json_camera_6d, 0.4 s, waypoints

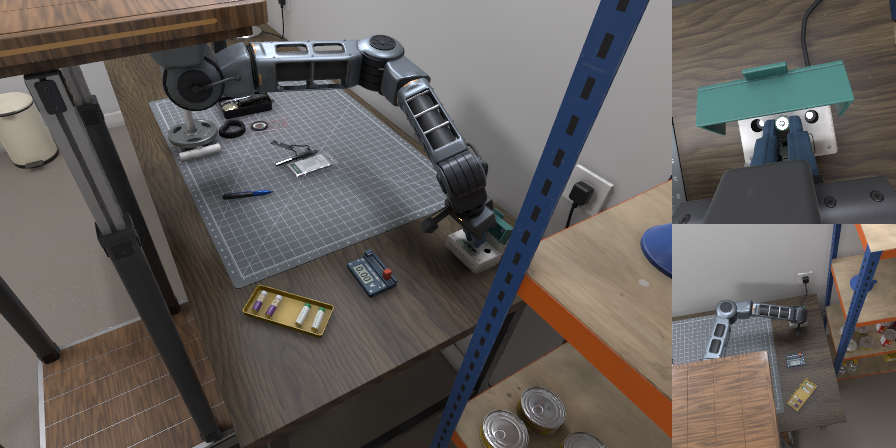R 307 29 943, 37 52 77, 49 59 -64, 13. Camera 717, 0 -74 -67
{"arm": {"position": [0.307, 0.029, 0.943], "rotation": [0.793, -0.609, 0.035, 0.486, 0.595, -0.641], "gripper": 0.013}}

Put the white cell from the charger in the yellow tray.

{"arm": {"position": [0.302, 0.002, 0.916], "rotation": [0.792, -0.609, 0.035, 0.486, 0.595, -0.641], "gripper": 0.001}}
